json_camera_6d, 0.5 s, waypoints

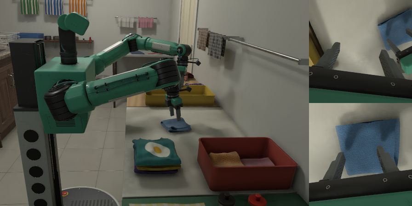R 115 73 1416, 13 90 42, 42 33 -84, 64. L 154 -97 1518, -5 98 21, -24 19 -95, 80. Base. Camera 610, 3 -94 -34
{"right": {"position": [0.115, 0.073, 1.416], "rotation": [0.899, -0.281, 0.335, 0.419, 0.335, -0.844], "gripper": 0.064}, "left": {"position": [0.154, -0.097, 1.518], "rotation": [0.970, 0.102, -0.222, -0.239, 0.191, -0.952], "gripper": 0.080}, "base": [0.000, 0.000, 0.000]}

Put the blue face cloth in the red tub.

{"right": {"position": [0.110, 0.097, 1.424], "rotation": [0.900, -0.282, 0.333, 0.418, 0.335, -0.844], "gripper": 0.064}, "left": {"position": [0.155, -0.097, 1.518], "rotation": [0.970, 0.102, -0.222, -0.238, 0.190, -0.952], "gripper": 0.080}, "base": [0.000, 0.000, 0.000]}
